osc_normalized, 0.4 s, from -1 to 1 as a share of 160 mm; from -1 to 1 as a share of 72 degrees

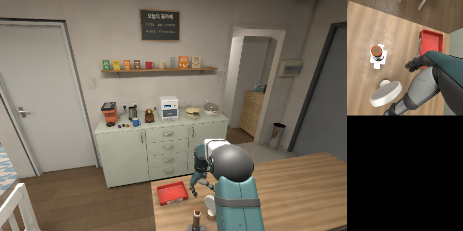R 551 -139 178, -32 -51 -80, 44 67 -60, 96, tips 15 -12 123, 21 106 124, 4 106 125. Base. Camera 30 151 856, 90 -21 -39, -23 -97 0

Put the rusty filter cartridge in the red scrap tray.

[-0.096, 0.104, 0.052, -0.007, -0.126, -0.230, -0.43, 0.000, 0.115, 0.005, 0.000, -0.118, 0.002, 0.000, -0.111, 0.000, 0.000, 0.000, 0.000]
